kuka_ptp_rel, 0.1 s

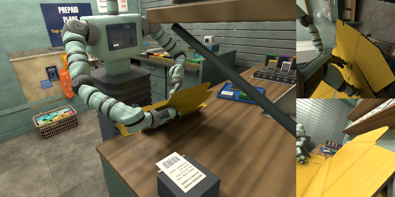R joints 45 25 -30 49 137 -77 -39, 533 -77 927, -23 64 -73, 52 72 47, 8, tips 13 29 104, 18 50 105, 4 50 105. L joints 14 45 -47 116 34 -36 -31, 402 107 874, 71 -3 -71, -2 100 -6, 70, tips 11 1 105, 19 -82 105, 3 -81 105. Torso joints 337. Base. Camera 955 -521 1311, -72 55 -43, 63 78 -6

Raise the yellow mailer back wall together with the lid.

R: PTP_REL {A1 0.72, A2 1.42, A3 -2.48, A4 2.16, A5 0.49, A6 -0.61, A7 -0.71}
R: GRIP(7.7)
R: SET_thumb({thumb_x -0.4, thumb_y -0.1, thumb_z 1.0})
L: PTP_REL {A1 0.29, A2 0.23, A3 -0.15, A4 0.06, A5 0.53, A6 -0.07, A7 0.10}
L: GRIP(58.7)
L: SET_thumb({thumb_x -0.1, thumb_y -5.2, thumb_z 0.0})
L: SET_index({index_x -0.9, index_y 2.8, index_z -0.2})
L: SET_middle({middle_x 0.0, middle_y 2.0, middle_z 0.0})
